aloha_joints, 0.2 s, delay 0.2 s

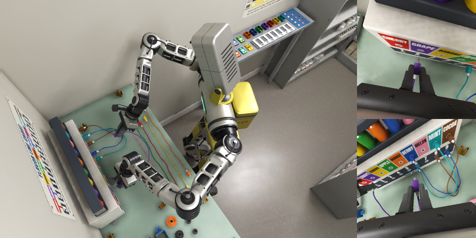R joints 109 19 -108 103 -114 54 -95, 515 36 222, 58 31 -75, 27 -95 -18, 14. L joints 108 47 -117 103 -106 71 -95, 523 264 154, 37 18 -91, 44 -90 0, 14. Torso joints 457. Base. Camera 349 559 1277, -11 -47 -88, -99 14 5
[1.888, 0.828, -2.043, 1.795, -1.849, 1.237, -1.660, 0.13, 1.906, 0.325, -1.887, 1.801, -1.992, 0.941, -1.652, 0.13, 0.457, 0.000, 0.000, 0.000]

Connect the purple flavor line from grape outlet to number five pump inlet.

[1.878, 0.823, -2.042, 1.769, -1.850, 1.225, -1.675, 0.00, 1.906, 0.325, -1.888, 1.801, -1.992, 0.942, -1.652, 0.00, 0.457, 0.000, 0.000, 0.000]
